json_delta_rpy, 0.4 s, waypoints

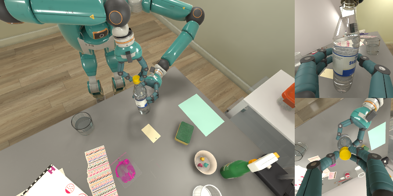R 545 110 246, 18 18 -97, 10 97 20, 21, tips 0 -18 145, 12 19 146, -12 21 147. L 570 139 124, 72 -70 1, -67 -70 -25, 52, tips 0 37 145, 12 -31 146, -12 -32 146. Camera 910 -1 690, -49 24 -84, 31 95 9

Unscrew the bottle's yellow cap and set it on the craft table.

{"right": {"position": {"x": 2.8, "y": -0.8, "z": 1.7}, "rotation": {"roll": -11.2, "pitch": -4.5, "yaw": 46.4}, "grip": 0.05, "thumb": {"thumb_x": 0.0, "thumb_y": 26.5, "thumb_z": -13.3}, "index": {"index_x": 0.0, "index_y": -19.7, "index_z": -7.5}, "middle": {"middle_x": 0.0, "middle_y": -22.0, "middle_z": -8.6}}, "left": {"position": {"x": 0.1, "y": 0.1, "z": 0.5}, "grip": 0.29, "thumb": {"thumb_x": 0.0, "thumb_y": -18.3, "thumb_z": -3.7}, "index": {"index_x": 0.0, "index_y": 13.3, "index_z": -2.8}, "middle": {"middle_x": 0.0, "middle_y": 13.4, "middle_z": -2.8}}}
